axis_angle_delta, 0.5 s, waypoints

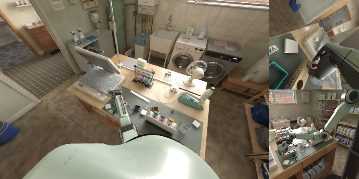R 482 550 81, 40 5 -91, -12 99 0, 15, tips 19 31 148, 21 78 150, 8 52 84, -13 49 74. Base. Camera 95 41 944, 54 33 -78, 53 -85 0

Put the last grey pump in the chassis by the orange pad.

position: 0.0 0.0 2.5; rotation: -0.08 -0.04 1.00 0.5; gripper: 0.0; thumb: 0.1 0.7 -0.1; index: 0.1 -0.7 -0.2; middle: 0.0 0.0 -0.7; ring: 0.0 0.1 -0.5
base: 0.0 0.0 0.0
